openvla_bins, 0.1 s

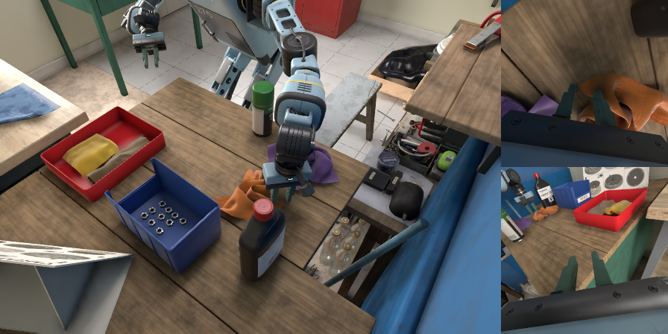R -357 -371 1204, 16 92 -36, -99 14 -9, 25. L 81 82 889, -6 66 74, -98 11 -18, 30. Base. Camera 750, -1 -66 -75

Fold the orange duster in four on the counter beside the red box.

128 128 128 128 128 128 58 128 130 129 128 128 128 69 128 128 128
